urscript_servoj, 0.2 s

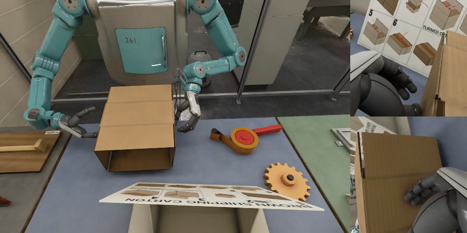R joints 17 44 -30 85 128 -67 46, 389 -161 156, -29 90 32, 50 43 -76, 66, tips 15 6 125, 21 85 126, 4 87 125. L joints 2 39 -37 133 -6 -64 117, 403 134 123, 39 -67 -64, -77 -61 17, 17, tips 12 -34 123, 21 -66 125, 4 -65 125. Torso joints 380. Base. Camera 839 125 616, -70 0 -71, 2 100 -2
servoj([0.2911, 0.7759, -0.5186, 1.4786, 2.2387, -1.1728, 0.7946]) # right
rq_move(81) # right
set_thumb([0.015, 0.006, 0.125]) # right
set_index([0.021, 0.085, 0.126]) # right
set_middle([0.004, 0.087, 0.125]) # right
servoj([0.0330, 0.6788, -0.6450, 2.3247, -0.1018, -1.1110, 2.0334]) # left
rq_move(210) # left
set_thumb([0.012, -0.034, 0.123]) # left
set_index([0.021, -0.066, 0.125]) # left
set_middle([0.004, -0.065, 0.125]) # left
set_torso([0.380])
set_base([0.000, 0.000, 0.0000])

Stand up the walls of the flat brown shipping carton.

servoj([0.4008, 0.7802, -0.5913, 1.5130, 2.2308, -1.1589, 1.0883]) # right
rq_move(75) # right
set_index([0.021, 0.090, 0.125]) # right
set_middle([0.004, 0.088, 0.126]) # right
servoj([0.1002, 0.7293, -0.5914, 2.3495, 0.0320, -1.1427, 2.0017]) # left
rq_move(182) # left
set_thumb([0.017, -0.023, 0.126]) # left
set_middle([0.003, -0.064, 0.125]) # left
set_base([0.000, 0.000, -0.0002])
